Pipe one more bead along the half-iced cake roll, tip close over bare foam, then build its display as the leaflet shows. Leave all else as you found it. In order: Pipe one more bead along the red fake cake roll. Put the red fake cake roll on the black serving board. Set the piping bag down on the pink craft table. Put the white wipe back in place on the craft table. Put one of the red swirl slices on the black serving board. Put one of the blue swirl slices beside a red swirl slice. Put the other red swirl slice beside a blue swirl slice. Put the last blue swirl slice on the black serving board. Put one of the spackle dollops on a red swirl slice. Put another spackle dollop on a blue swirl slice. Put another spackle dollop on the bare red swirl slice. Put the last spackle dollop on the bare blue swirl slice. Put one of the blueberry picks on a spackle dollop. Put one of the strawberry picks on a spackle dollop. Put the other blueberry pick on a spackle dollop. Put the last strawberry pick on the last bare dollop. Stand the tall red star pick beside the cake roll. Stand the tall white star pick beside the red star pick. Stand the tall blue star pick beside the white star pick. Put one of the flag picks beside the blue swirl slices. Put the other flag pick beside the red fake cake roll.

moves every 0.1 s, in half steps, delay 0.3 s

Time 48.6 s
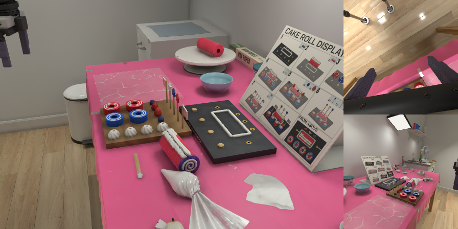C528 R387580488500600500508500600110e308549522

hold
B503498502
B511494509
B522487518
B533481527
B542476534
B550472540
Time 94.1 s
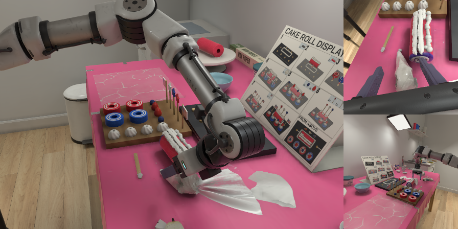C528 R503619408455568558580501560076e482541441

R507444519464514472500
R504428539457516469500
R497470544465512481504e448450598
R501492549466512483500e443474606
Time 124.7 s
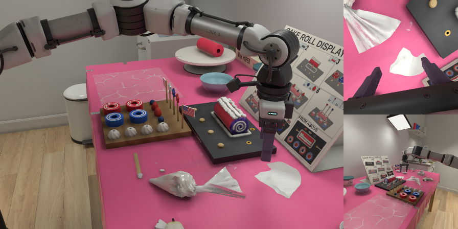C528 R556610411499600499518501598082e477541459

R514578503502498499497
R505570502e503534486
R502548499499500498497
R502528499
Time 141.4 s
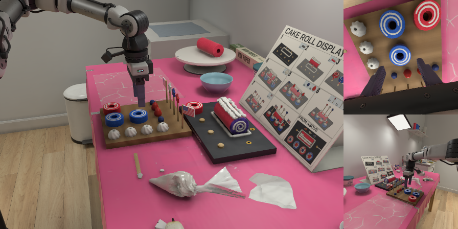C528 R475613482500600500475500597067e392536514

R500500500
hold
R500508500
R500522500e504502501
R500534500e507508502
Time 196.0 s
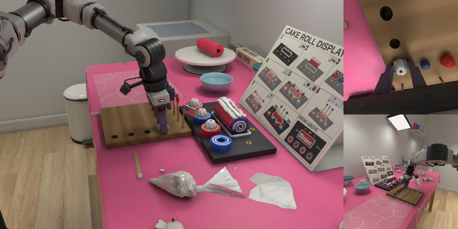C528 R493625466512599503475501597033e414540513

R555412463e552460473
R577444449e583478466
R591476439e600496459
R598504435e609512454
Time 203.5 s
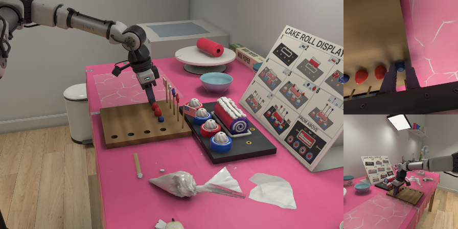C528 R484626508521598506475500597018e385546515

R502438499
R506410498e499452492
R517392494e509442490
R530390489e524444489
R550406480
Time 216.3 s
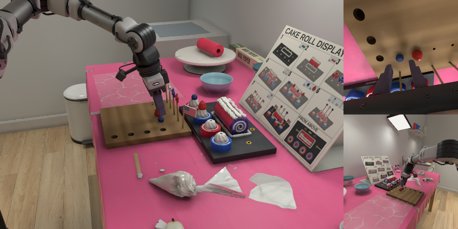C528 R492619478520598505475500597035e402537514

R498522501
R500512500
hold
hold
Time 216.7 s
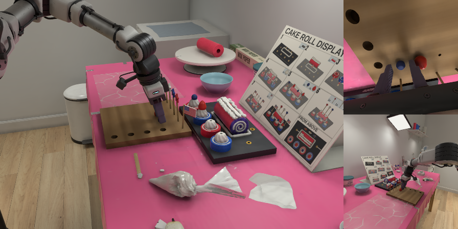C528 R492625478520598505475500597035e403540514

R500500500498500501480
hold
R500500500500500500500
hold
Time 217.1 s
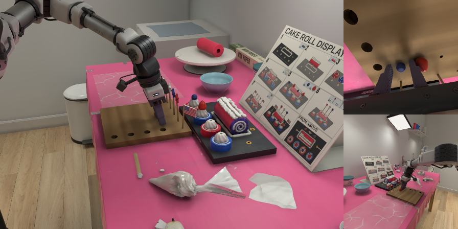C528 R492626478520598505475500597035e403541514

hold
hold
R500496500
R500476500500500500496
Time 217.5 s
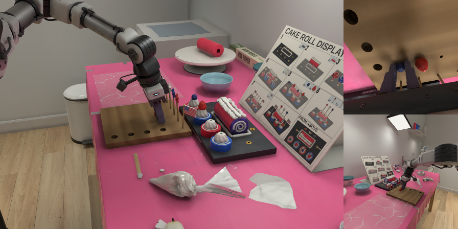C528 R492626478520598505475500597018e403541515

R500452500
R506420498e492454490
R512400493e497444486
R527390486e511444483
R541398477e532476488
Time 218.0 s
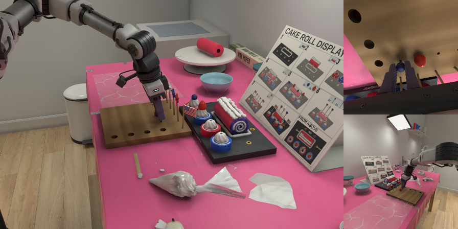C528 R492622478520598505475500597018e402538514

R566424465e567504491
R585456454
R598490447
R599514445
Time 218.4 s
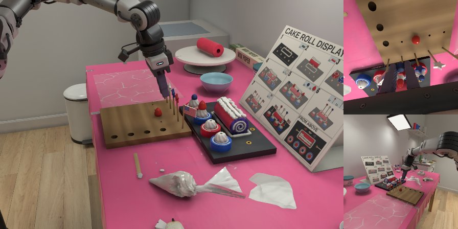C528 R496601475520598505475500597018e404529511

R596538448e604520464
R585552454
R557556471
R528550483
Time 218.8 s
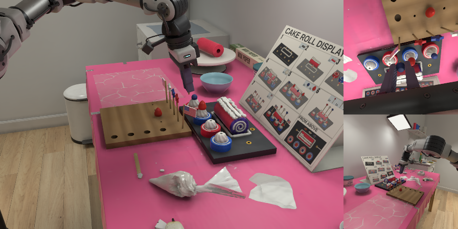C528 R515596465519598505475500597018e425532507

R509532497
R504514499
hold
hold
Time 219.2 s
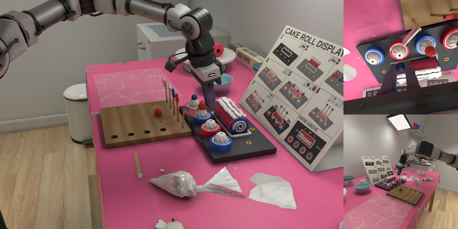C528 R527607459520598505475500597018e439537502

hold
R498508501
R498518501
R498522501
R500518500
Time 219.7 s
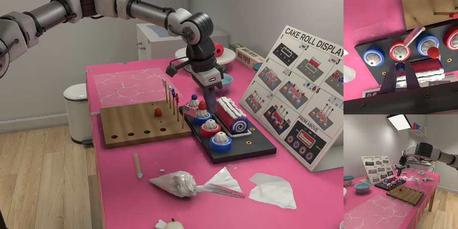C528 R528608459520598505475500597018e439538502

R500514500
R500516500e504504499
R500518500e502502499
R500518500
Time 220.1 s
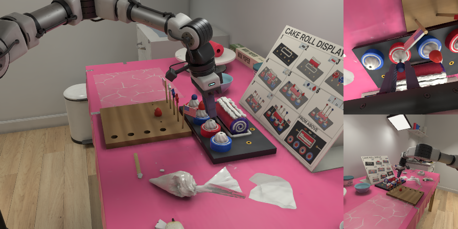C528 R528612459520598505475500597018e439540503

R500512500
hold
hold
R500502500500500500514
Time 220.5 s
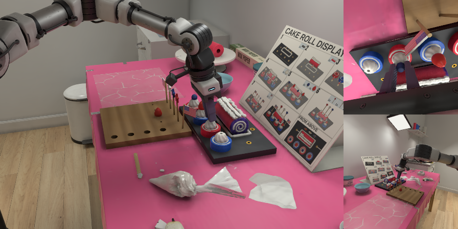C528 R528615459520598505475500597018e440541503

hold
hold
hold
hold
R501500502
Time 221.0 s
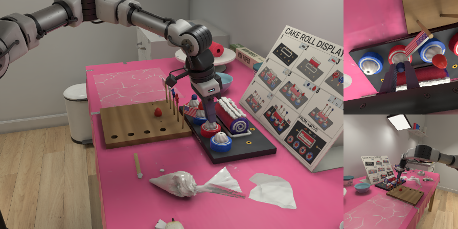C528 R528616459520598505475500597024e440542503

R501488502
R500466500
R488438509
R470418522e458456513
R447422542500500500508e434452522
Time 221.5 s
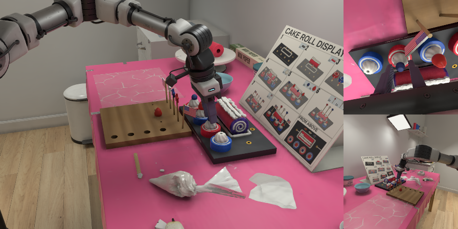C528 R528614459520598505475500597032e440542503

R427442556e413462529
R414468567e396480536
R407484572e389492534
R406504575e387502528
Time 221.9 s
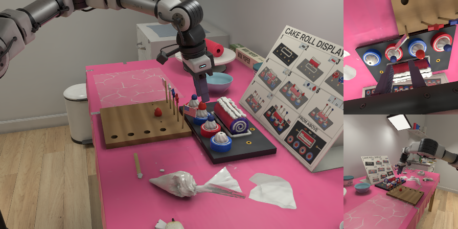C528 R520600464521598505475500597032e432534505

R407524572
R419548563
R437574550
R458582532e461538510
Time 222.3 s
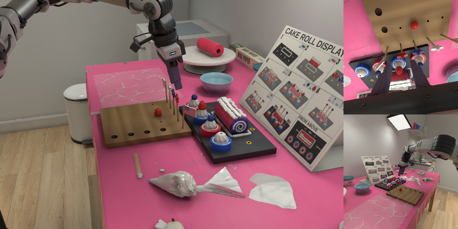C528 R504597477521598505475500597040e410531512

R478572516e485528505
R491546505
R496522501
hold
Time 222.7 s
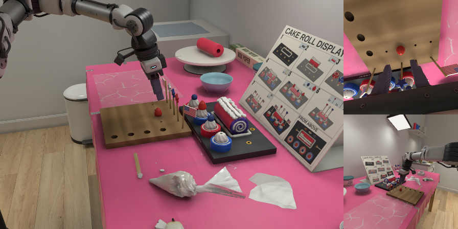C528 R490612488520598505475500597040e394539515

R500500500
hold
R500502500
R502514499
R502530499
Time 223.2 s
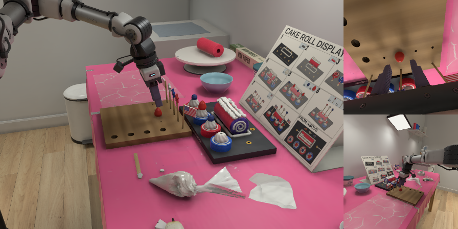C528 R489616488520598505475500597040e393541515

R501540497
R499538498
R500532500
R500524500
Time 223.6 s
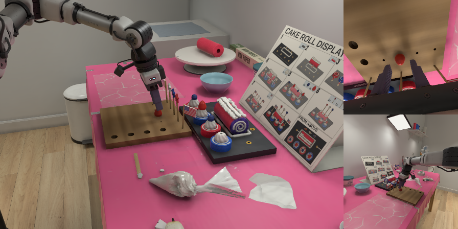C528 R489619488520598505475500597040e394543515

R500512500
R500504500
hold
R500500500501500502481
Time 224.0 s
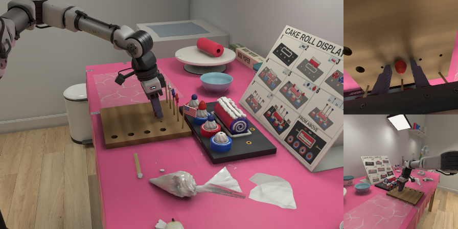C528 R489626488520598505475500597040e395547516

Re504490499
hold
hold
hold
hold
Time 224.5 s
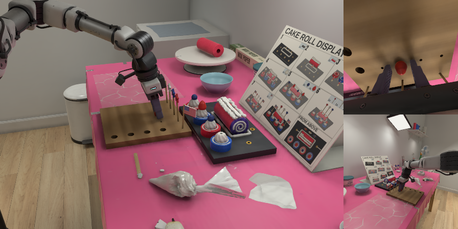C528 R489626488520598505475500597040e396547516

R500490500
R500468500500500500496
R502438499
R505412496e494454494
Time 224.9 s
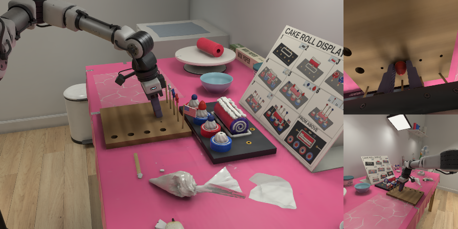C528 R489626488520598505475500597024e396546516

R512398487e505442490
R523394475
R538408459
R554428442
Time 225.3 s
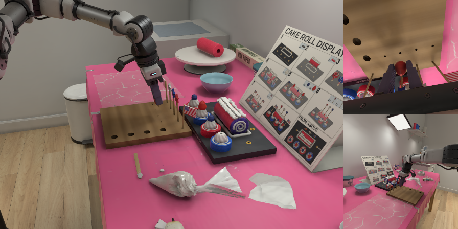C528 R490612487520598505475500597024e394541515

R565460427e587472481
R573488418e600482477
R576510415e607494472
R576520415499500498500e606508470
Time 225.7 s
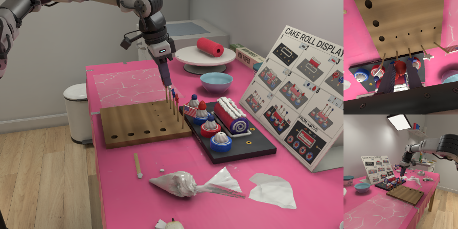C528 R498595478519598505475500597024e402531512

R576526417e602512465
R574526418e599512458
R573530420
R571534421
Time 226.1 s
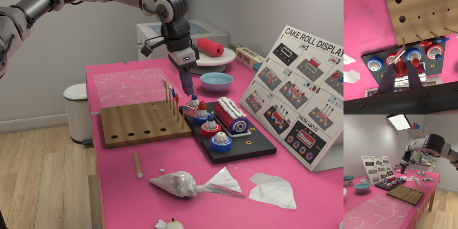C528 R514597461519598505475500597024e423530507

R559538434
R539538456e552520466
R520528478
R508514493
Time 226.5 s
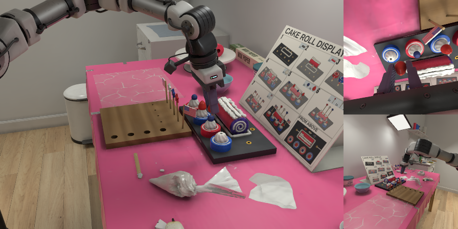C528 R529603445519598505475500597024e444533498

hold
R500500500
hold
R500500500
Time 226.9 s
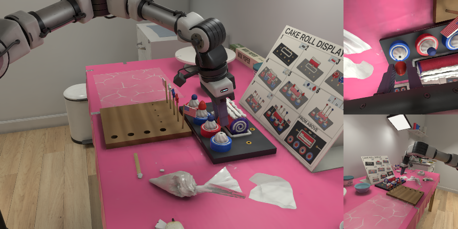C528 R533608441520598505475500597024e451537494

R500508500
R500516500
R500520500
R500518500
R500516500
R500516500
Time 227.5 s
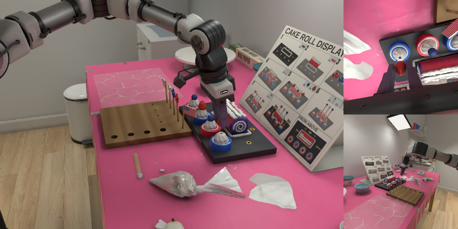C528 R533610441520598505475500597024e451537494

R500518500
R500518500
R500512500
hold
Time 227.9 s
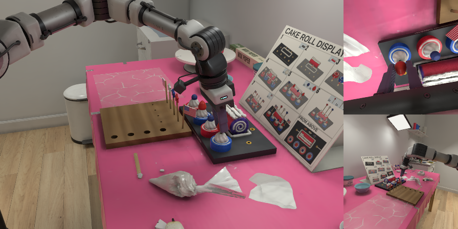C528 R533613441520598505475500597024e452540494

hold
hold
R500502500500500500514
hold
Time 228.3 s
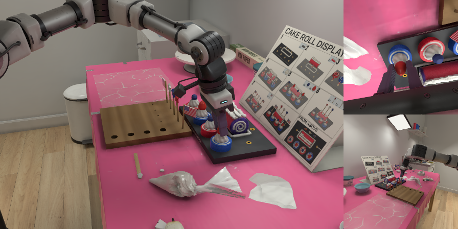C528 R533615441520598505475500597024e452541494

hold
hold
hold
hold
R500488500
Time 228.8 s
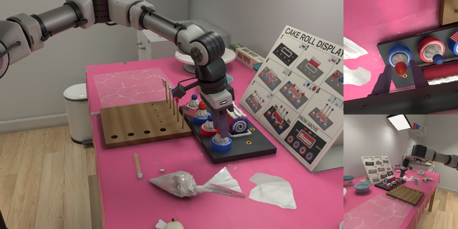C528 R533616441520598505475500597038e452541494

R500466500e494478500
R496454506501508502500e490472502
R491456512499524504500e481480511
R486468520499536504500e476492517
R480476526499540504500
R477482530500540506500
